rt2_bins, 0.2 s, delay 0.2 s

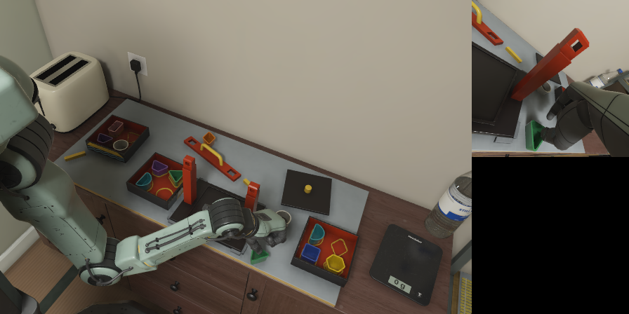R 381 -399 871, -5 -19 -98, 91 -41 3, 8, tips 19 37 148, 21 76 150, 8 52 90, -13 48 80. Base. Camera -177 -501 1798, 64 25 -72, 42 -90 7

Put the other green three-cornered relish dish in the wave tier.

0 128 129 118 129 129 126 253 128 130 128 128 126 128 128 128 128 128 128 128 128 128 128
